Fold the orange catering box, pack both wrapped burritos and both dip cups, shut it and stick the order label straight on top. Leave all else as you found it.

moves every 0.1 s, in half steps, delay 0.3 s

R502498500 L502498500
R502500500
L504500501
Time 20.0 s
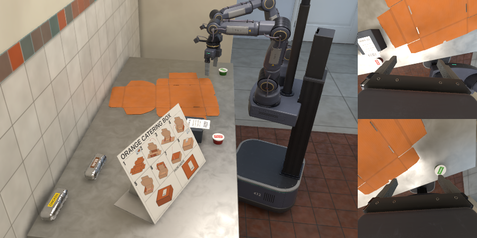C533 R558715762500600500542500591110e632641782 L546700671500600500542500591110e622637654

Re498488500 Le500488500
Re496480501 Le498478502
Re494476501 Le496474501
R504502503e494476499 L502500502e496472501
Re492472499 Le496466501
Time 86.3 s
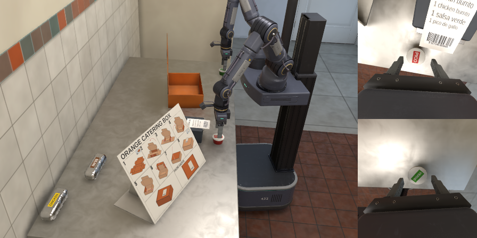C533 R579750785500600500499500600074e585613789 L552749597500600500499500600074e593626617

R502516502 L502516502
R502504502
hold
hold
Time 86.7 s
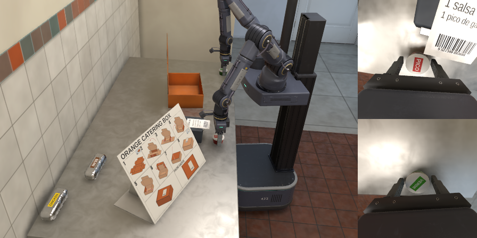C533 R579759785501600500499500600074e567624776 L553759597500600500499500600074e588632614

R502500500500500500497 L502500500502500500497
hold
L502498500
L502498502498500500497
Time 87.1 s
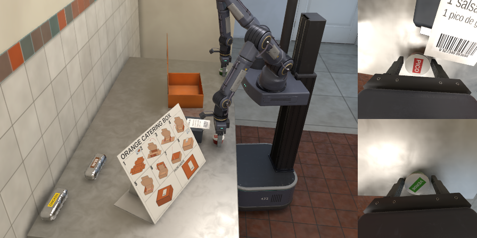C533 R579760785500600500499500600074e566624776 L553760597500600500499500600074e588633614

R502500500500500500497
L502498500500500500497
R502498500500500500497
L500498500500500500497
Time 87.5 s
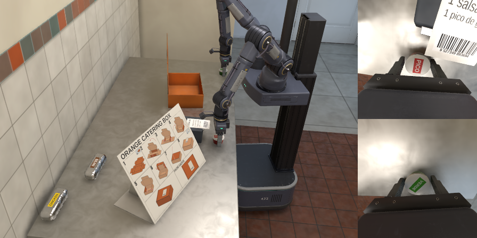C533 R579760785501600500499500600071e566625775 L553760597500600500499500600068e588633614

R502500502500500500497
L502498502500500500497
R502500500500500500497
L502498502500500502497
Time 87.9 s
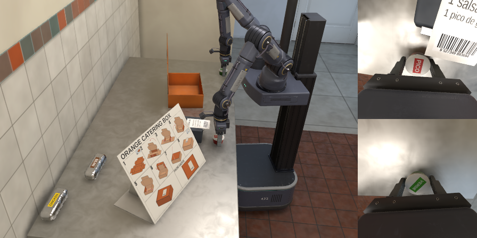C533 R579759785501600500499500600065e566624775 L553760596500600500499500600062e588633614

R502500500500500500497
L502498500500500500497
R502494502500500502497 L502496500
R502468500 L502476500500500500497
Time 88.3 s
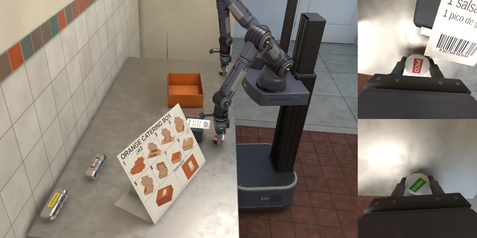C533 R579760785501600500499500600059e566624775 L553760597500600500499500600058e588633614

R502442498498500500497 L502456500
R498424502500500500500 L504442503
R488410500 L501434504
R478410485502500500497 L497428506500500500497
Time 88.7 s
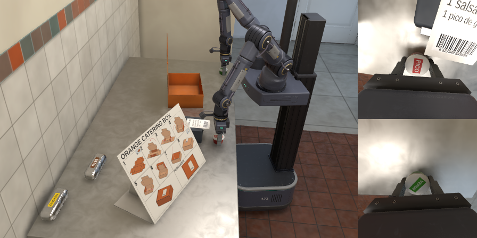C533 R579757784500600500499500600057e570621778 L552758596500600500499500600057e589632614

R455432461 L494430513
R433458446 L488438527
R420480438498500500500 L480452544
R418494438 L476466557
